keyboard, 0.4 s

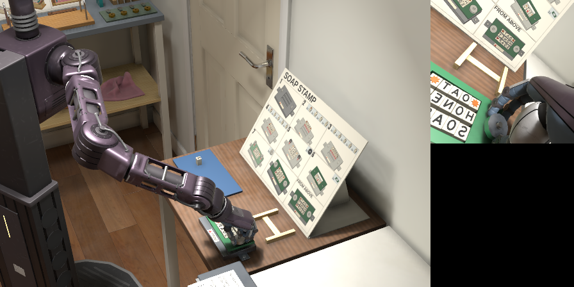R 34 1097 1158, 0 100 0, 97 0 23, 16, tips 4 23 103, 26 49 104, 7 54 105, -9 34 48, -18 34 44. Base. Camera 1140, -1 57 82, 100 3 0

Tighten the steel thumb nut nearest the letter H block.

> s1 e11 x15 thumb 3 1 -1 index -1 -2 -2 middle 0 0 -1 ring 0 1 -1 little 0 0 -1
